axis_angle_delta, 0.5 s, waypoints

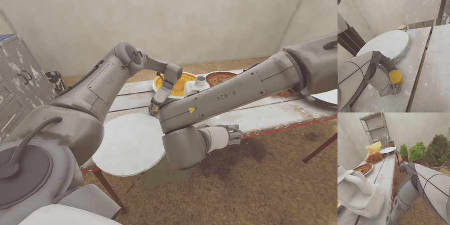R 487 103 174, 63 39 -67, 53 -85 0, 104, tips 6 -39 115, 25 142 111, 7 143 112, -12 143 108. L 621 437 17, -1 22 -98, 100 6 0, 43, tips 14 -22 134, 26 -81 135, 6 -81 134, -11 -46 60. Camera 127 46 559, 63 39 -67, 52 -85 0

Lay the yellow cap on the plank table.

right position: 0.0 0.0 0.0; thumb: 0.0 0.0 0.0; index: 0.0 0.0 0.0; middle: 0.0 0.0 0.0; ring: 0.0 -0.1 0.1
left position: 0.0 0.0 -0.2; rotation: 0.28 -0.86 -0.43 0.2; gripper: 5.6; thumb: -0.1 0.6 0.0; index: 0.0 -0.4 0.0; middle: 0.0 -0.8 0.1; ring: 0.0 0.2 0.7
